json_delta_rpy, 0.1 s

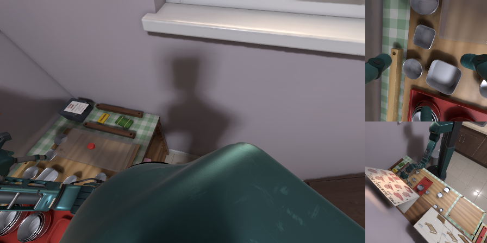R 575 342 164, 38 7 -92, -91 -16 -39, 105, tips 0 -61 152, 53 30 153, -53 30 153. Base. Head -42 59. Camera 80 -46 651, 38 -35 -85, -68 -74 0

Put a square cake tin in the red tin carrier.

{"arm": {"position": {"x": -0.5, "y": 5.5, "z": -14.7}, "rotation": {"roll": -0.2, "pitch": 0.4, "yaw": 1.3}, "grip": 0.81}}
